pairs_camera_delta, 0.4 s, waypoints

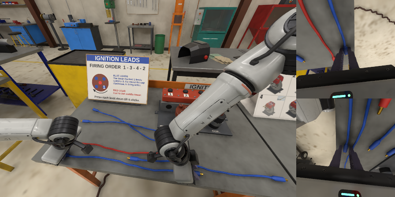R 181 288 409, 51 69 52, 13 -66 74, 25. L -372 247 463, -50 61 61, -13 65 -75, 16. Base. Camera 505, 0 -76 -65

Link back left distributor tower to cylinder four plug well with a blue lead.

R: position x=+0 y=+5 z=+4 rotation rx=-1.2 ry=-1.4 rz=+0.0 grip=-25 | L: position x=+0 y=+1 z=+4 rotation rx=+0.1 ry=+0.1 rz=-0.6 grip=-15 | base forward=+0 left=+0 turn_left=+0.0
